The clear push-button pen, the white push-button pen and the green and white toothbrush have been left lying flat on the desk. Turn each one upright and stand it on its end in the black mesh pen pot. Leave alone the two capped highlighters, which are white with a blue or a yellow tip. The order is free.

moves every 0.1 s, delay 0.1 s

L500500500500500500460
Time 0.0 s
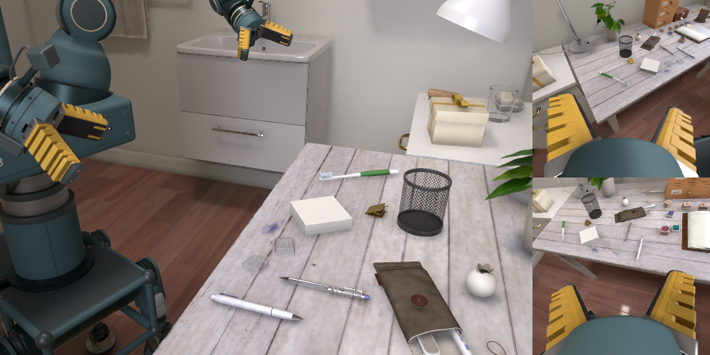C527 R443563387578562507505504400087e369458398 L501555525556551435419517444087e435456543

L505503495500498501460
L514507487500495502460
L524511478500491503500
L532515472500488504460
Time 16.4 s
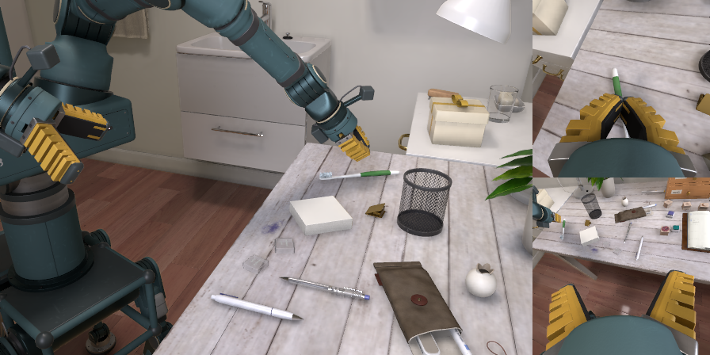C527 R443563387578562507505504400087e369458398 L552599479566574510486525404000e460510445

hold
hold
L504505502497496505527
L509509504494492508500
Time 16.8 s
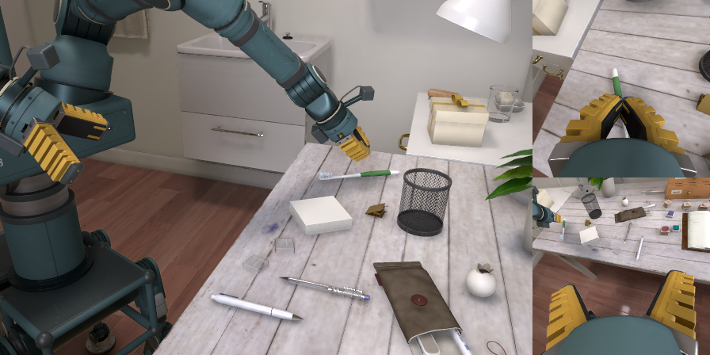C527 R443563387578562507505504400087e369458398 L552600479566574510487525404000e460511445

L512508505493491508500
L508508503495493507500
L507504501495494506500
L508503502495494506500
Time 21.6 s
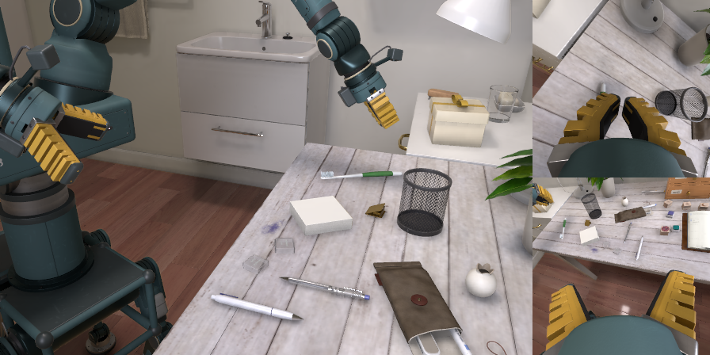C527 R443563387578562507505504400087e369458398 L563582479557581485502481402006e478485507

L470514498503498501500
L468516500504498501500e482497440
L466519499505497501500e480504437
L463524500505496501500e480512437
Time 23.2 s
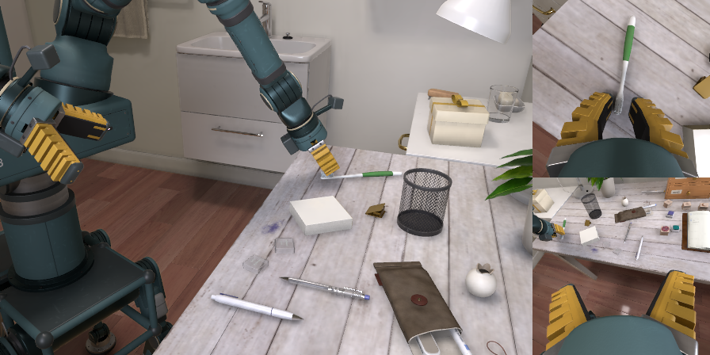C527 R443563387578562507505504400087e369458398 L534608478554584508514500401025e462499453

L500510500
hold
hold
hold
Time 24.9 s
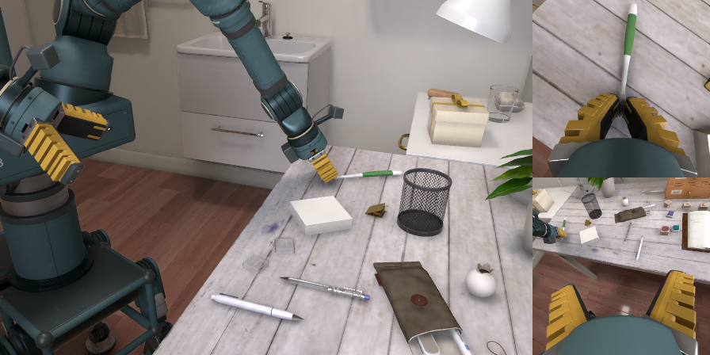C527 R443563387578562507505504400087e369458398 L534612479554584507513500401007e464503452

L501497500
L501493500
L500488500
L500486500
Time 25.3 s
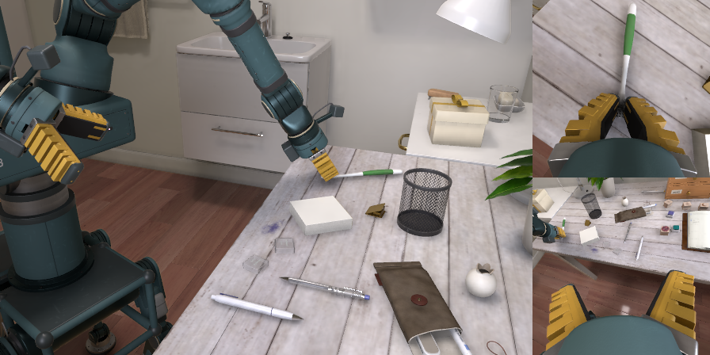C527 R443563387578562507505504400087e369458398 L534611479554584507513500401007e463502453

L500490500
hold
L500500500
hold
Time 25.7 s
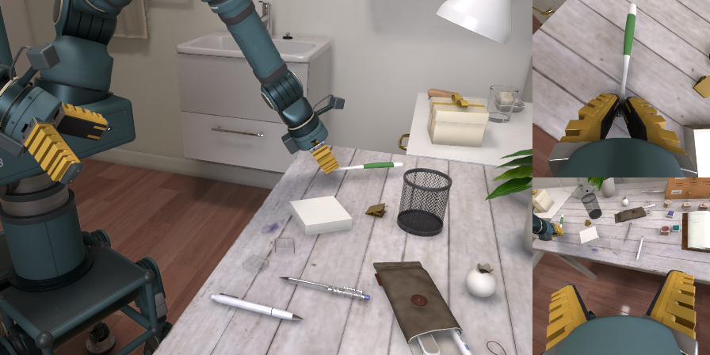C527 R443563387578562507505504400087e369458398 L534607479554584507513500401007e463498454

L500498500500501500500
L500491500504505500500
L501482499508511500500
L504470496513518500500
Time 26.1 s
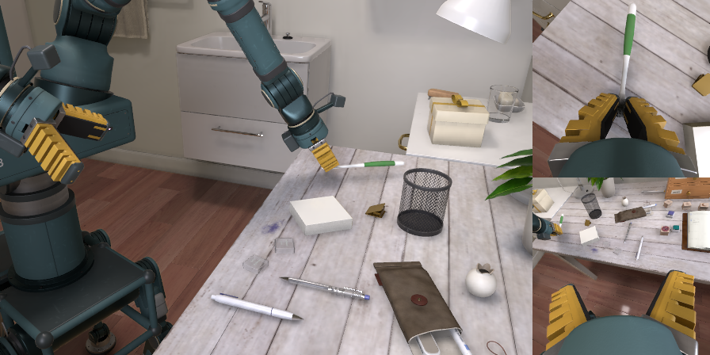C527 R443563387578562507505504400087e369458398 L534605479554584508508504400007e462497454

L506463494516523501500
L509459492519525501500
L512460489519526501500
L515462486519527501500
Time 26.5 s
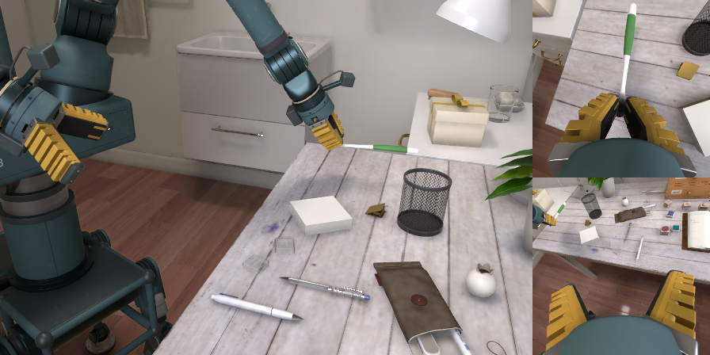C527 R443563387578562507505504400087e369458398 L537590476556583509476527407007e457486458

L517464484519527501500
L519466483518526500500
L522465481518525500500
L523468479518525501500
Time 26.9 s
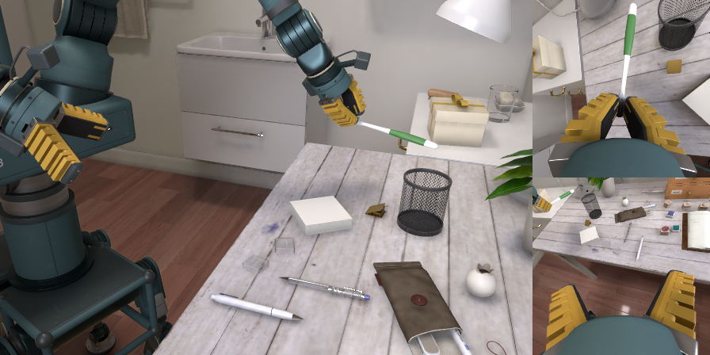C527 R443563387578562507505504400087e369458398 L544575469558581509444548433007e460474477

L523470478519526501500
L525471476519527501500
L524474476519526501500
L526476475519527501500
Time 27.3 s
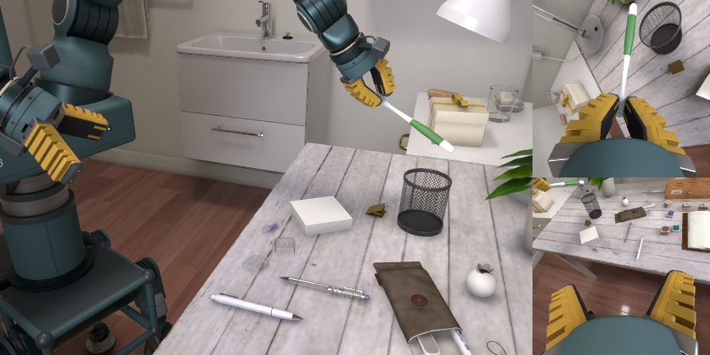C527 R443563387578562507505504400087e369458398 L554562460561579509425561472007e465473488

L525478475518527501500
L526479475518527500500
L526480475519527500500
L524484476519526500500
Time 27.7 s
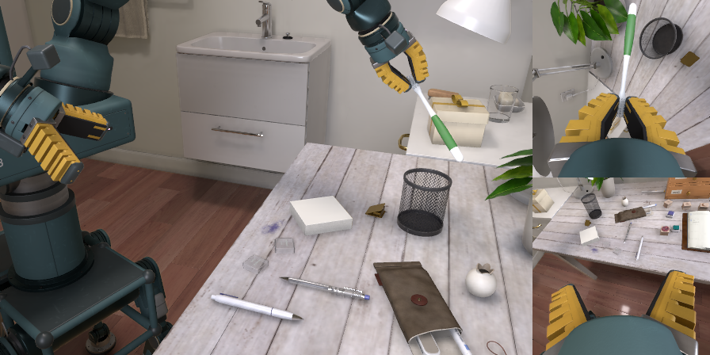C527 R443563387578562507505504400087e369458398 L565553449563578507423561518007e470479490

L524484477519527500500
L523487478519527501500
L521489480519526501500
L520491481519526500500
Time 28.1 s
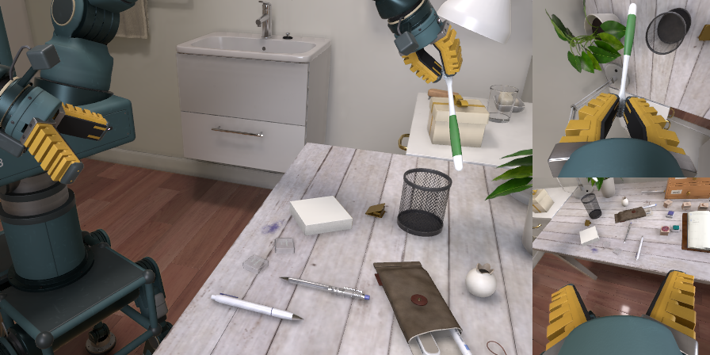C527 R443563387578562507505504400087e369458398 L575547440563577504437549560007e476488487

L518492482519527500500
L516495485519527500500
L513498487518526500500
L510500489519527501500
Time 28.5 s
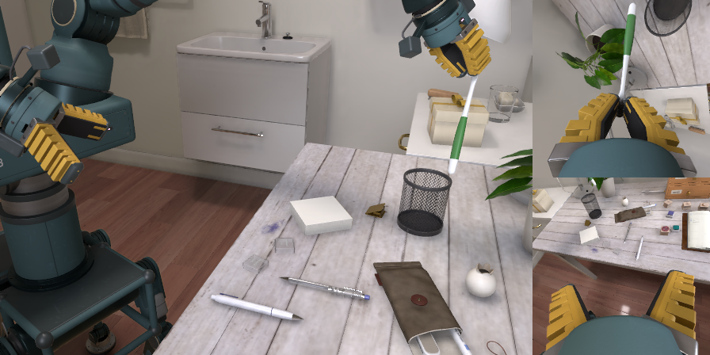C527 R443563387578562507505504400087e369458398 L582544433564577501465528590007e481500481

L508502492519526501500
L505503495516522500500
L502503497512517500500
L501501499507510500500
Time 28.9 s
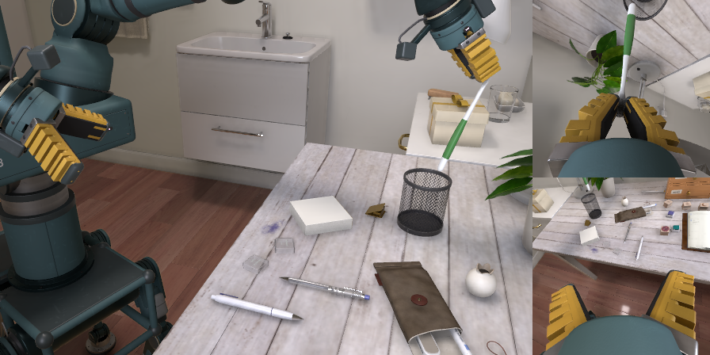C527 R443563387578562507505504400087e369458398 L585545430562578498498504600007e482511476

L501501500503504500500
L500500500
hold
hold
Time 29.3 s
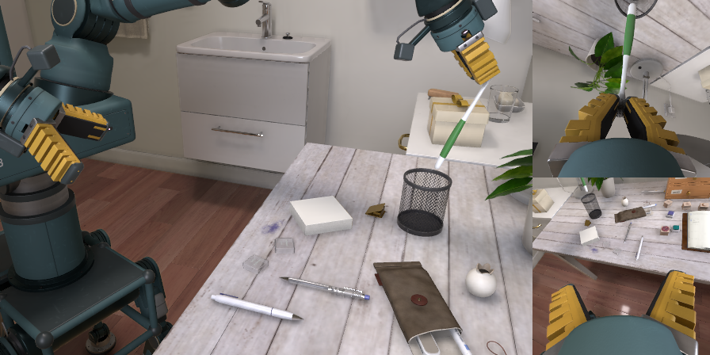C527 R443563387578562507505504400087e369458398 L585545430562578498504500600007e483512475

L499514500
L497529500500500501500
L496540501500501502500e502498507
L495541500e502500505
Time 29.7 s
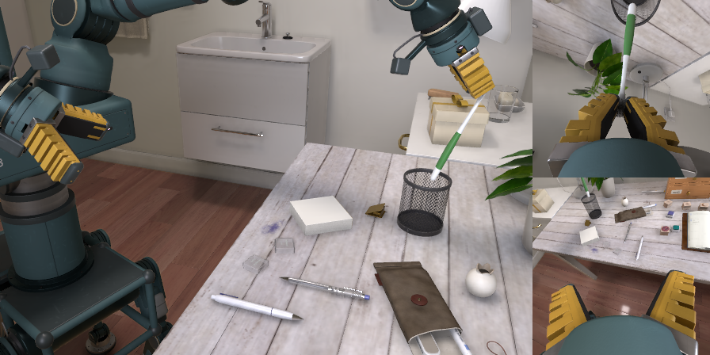C527 R443563387578562507505504400087e369458398 L584553430561579498504500600007e483511477

L494542500500501502500
L494542500
L497530501500500501500
L498518501
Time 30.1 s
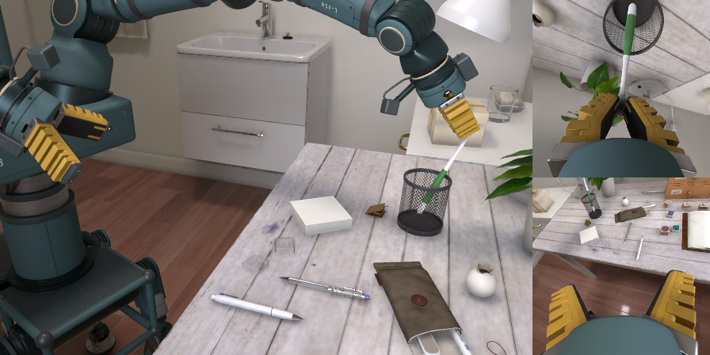C527 R443563387578562507505504400087e369458398 L582570430560580497505500600007e484513479

L499508500
hold
L500500500500500501500
hold
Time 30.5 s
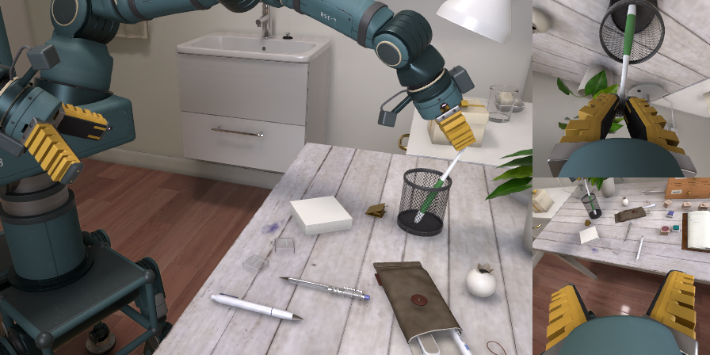C527 R443563387578562507505504400087e369458398 L582573430559580497505500600007e485515479

hold
L500500499500500500515
hold
hold
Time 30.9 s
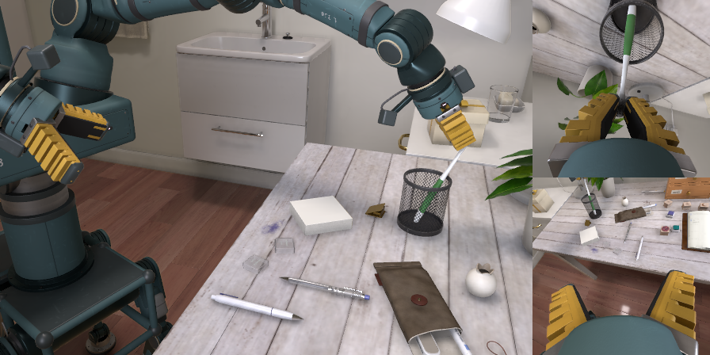C527 R443563387578562507505504400087e369458398 L581573430559581497505500600007e485515479

hold
hold
hold
R491500489500507502500 L498494500495495499500
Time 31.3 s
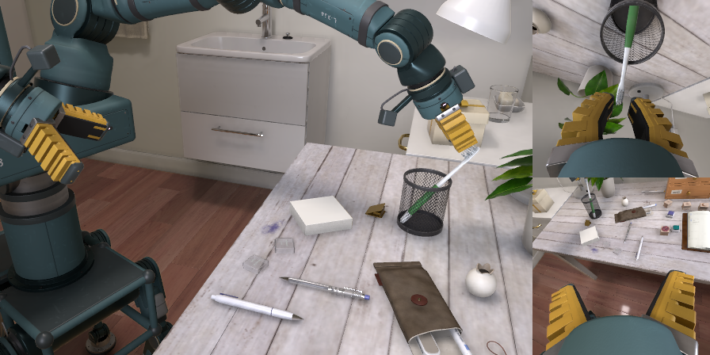C527 R443563387578562507505504400087e369458398 L581573430559581497505500600023e485516479

R482500477501515505500 L494487499488489498500
R472500466501522507500 L489481497482485496500
R468500461501526508500 L484482495478483495500
R472500465501523508500 L481485492476481496500
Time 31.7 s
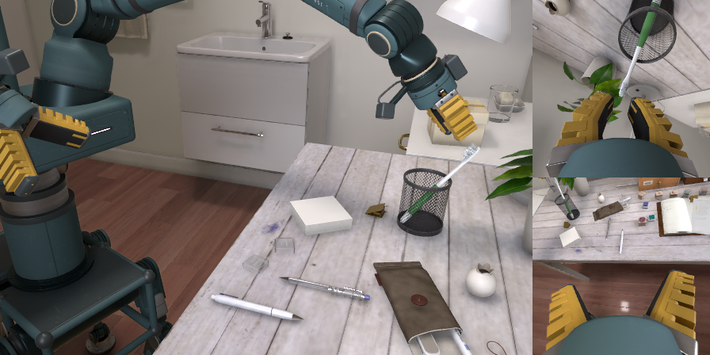C527 R434563377573567490481505402087e365456399 L578567429563577492489519598023e484507481

R479500474501517506500 L478487489475482496500e480463492
R489500485500510503500 L476491488477484497500e476467485
R496500494500504501500 L475493488478486497500
R500500500 L478496489481488498500
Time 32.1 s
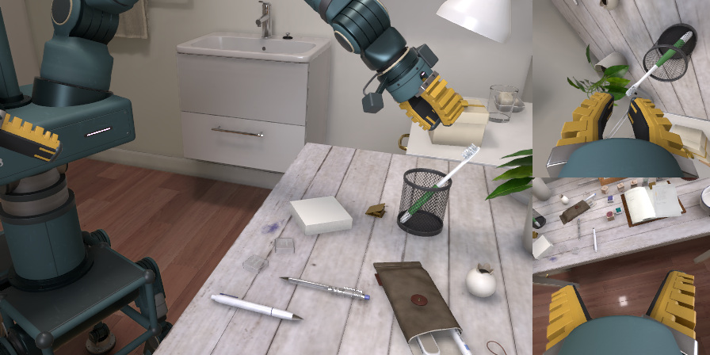C527 R427563367565572476461504408087e361454401 L569563425570569483469551581023e476492479

L483498491485491499500
L487500492488493500500
L488501493490494500500
L487501494491494500500e480496477
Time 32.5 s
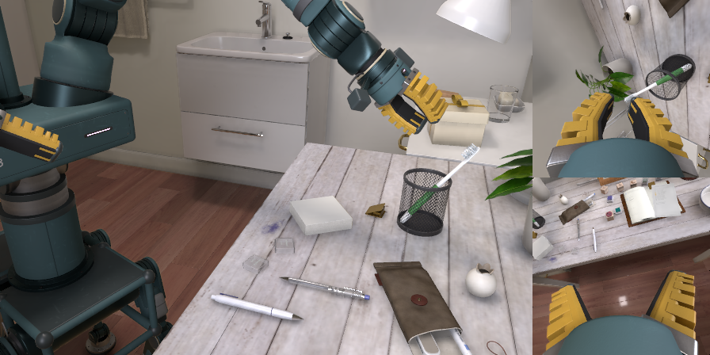C527 R427563368565572476461504408087e361454402 L562562421574564478462566564023e466485470

L486501494491494500500e491494494
L482502491487492501500e506492517
L476502487482490501500
L469503481478489501500
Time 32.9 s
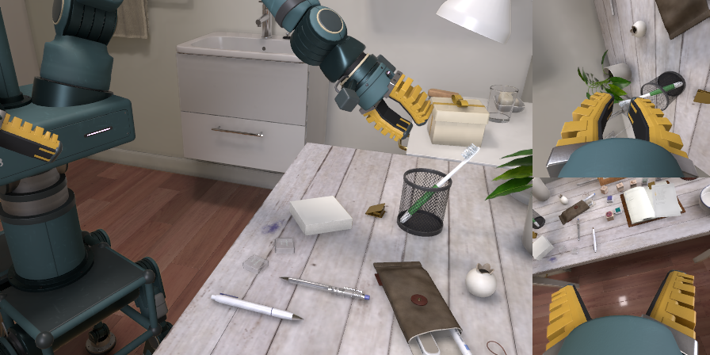C527 R427563368565572476461504408087e361454402 L555563418576561476455575548023e463483467

L461505476476488502500
L457509474474487504500
L455513474474487506500
L455515474475487507500
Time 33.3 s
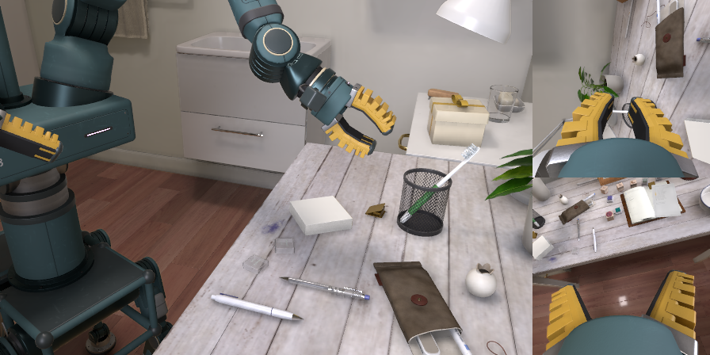C527 R427563368565572476461504408087e361454402 L539565408578554469447584512023e465481474

L454517473476487509500
L455519474478487510500
L458521475480487511500
L458523475481487512500
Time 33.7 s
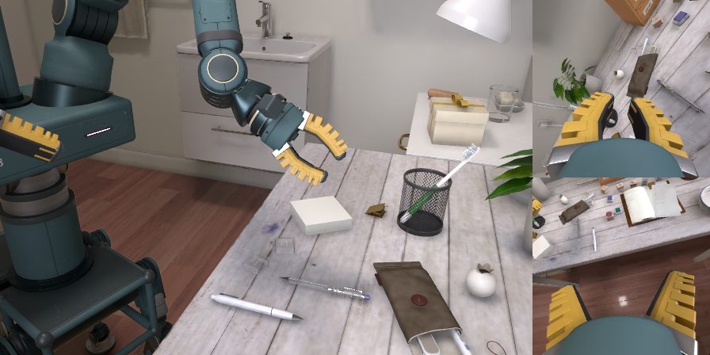C527 R427563368565572476461504408087e361454402 L520573397578553466438574474023e466484470

L459524475482486514500
L458527476482484516500
L460529477483483517500
L463532478484482518500
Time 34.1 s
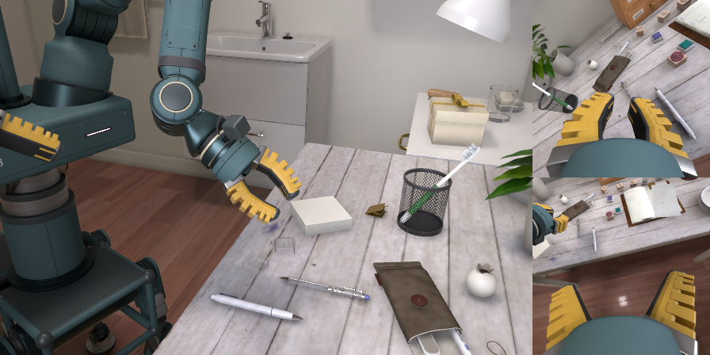C527 R427563368565572476461504408087e361454402 L503583387573560468434549443023e466492463

L468533480486480518500
L471534483486478519500
L477534487487478518500
L483533491488478516500
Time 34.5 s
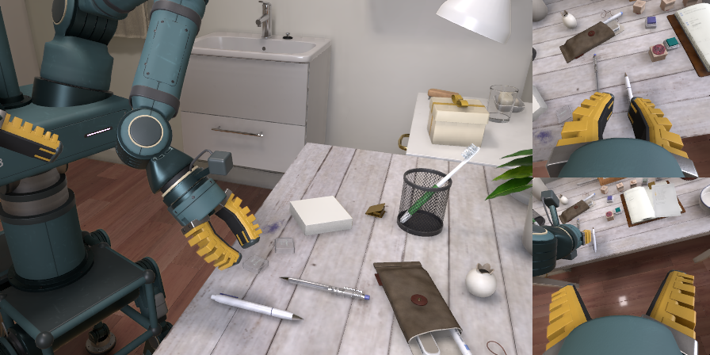C527 R427563368565572476461504408087e361454402 L489597379565572474446519418023e466503455

L490529494490481512500
L496521497493486508500
L498510499496492505500
hold
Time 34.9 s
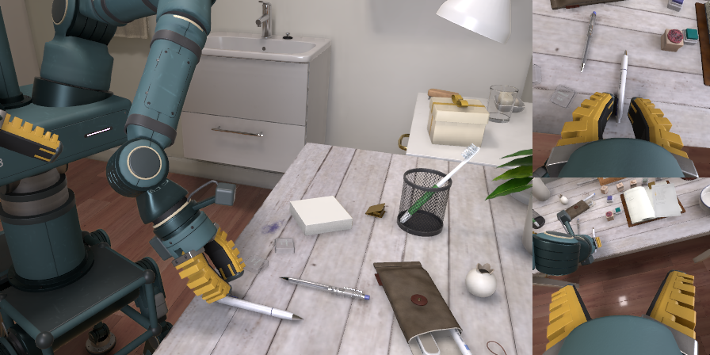C527 R427563368565572476461504408087e361454402 L486608377558579480467501406023e467514451

L500500500500500500500
hold
L501502500
L500509500
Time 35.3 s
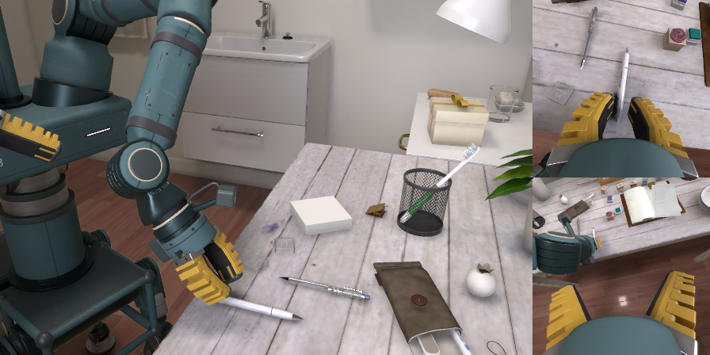C527 R427563368565572476461504408087e361454402 L486608377558579480468500405023e467515451

L499515500
L499515500500499500500
L500510500
L500505500
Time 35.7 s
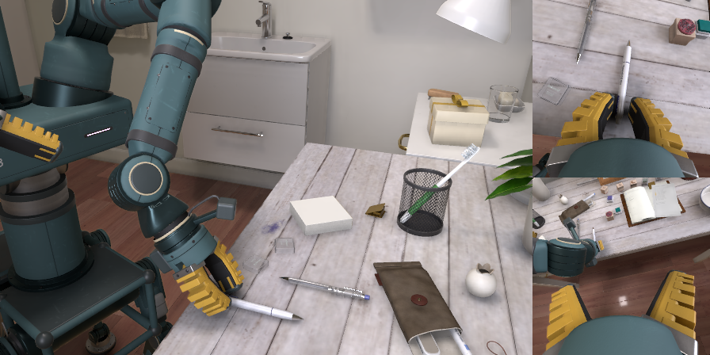C527 R427563368565572476461504408087e361454402 L486613377558579481469500405023e467518449

hold
hold
L500504500500500500490
L500503500500500500490
L500503500501500500490
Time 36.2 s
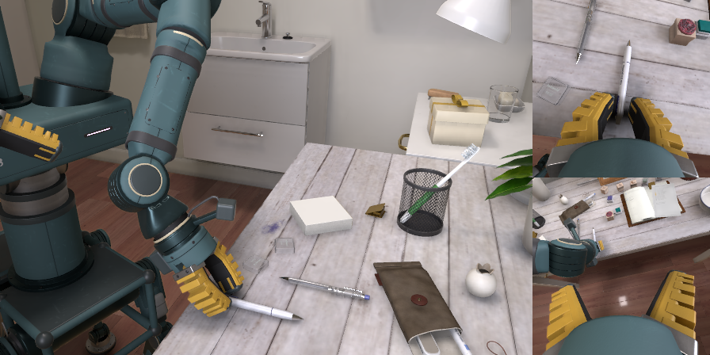C527 R427563368565572476461504408087e361454402 L486613377559579481469500405023e467519449

hold
L500504500500500500491
L500504501500500500493
hold
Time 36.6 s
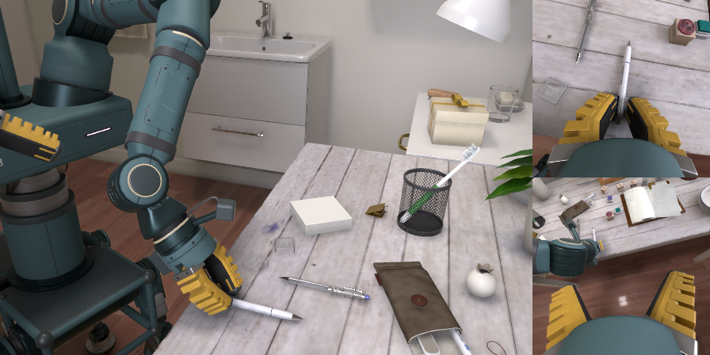C527 R427563368565572476461504408087e361454402 L486613377559579481469500405012e467519449

L500504500500500500497
hold
hold
L500502500
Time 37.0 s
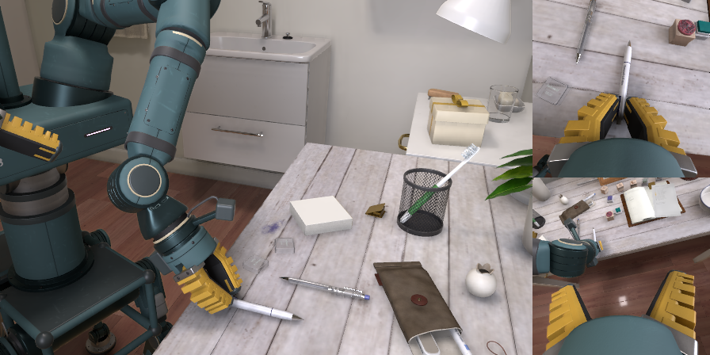C527 R427563368565572476461504408087e361454402 L486613377559578481469500405008e467519449

L500501500
L500499500
L500495500
L500489500
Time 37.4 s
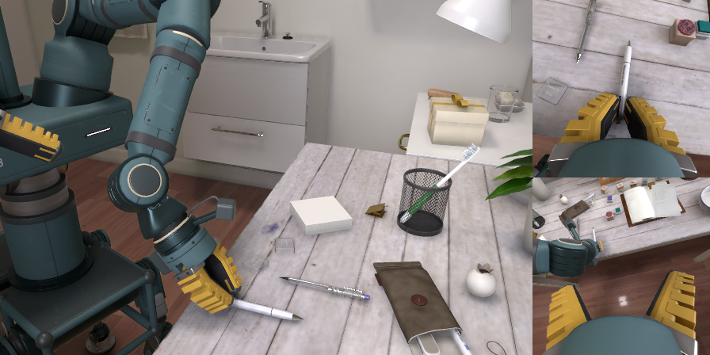C527 R427563368565572476461504408087e361454402 L486613377559579481469500405007e467519449

L500485500
L500490500
L500496500
hold
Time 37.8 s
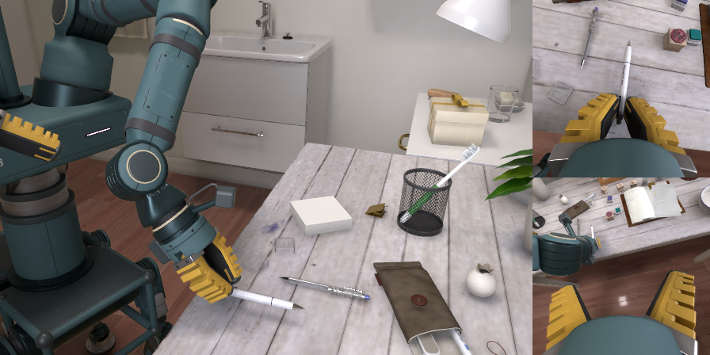C527 R427563368565572476461504408087e361454402 L486608377559579481469500405007e467515450

hold
L501492501504505500500
L502484501509511499500
L507473504514518498500
L512468508518523497500
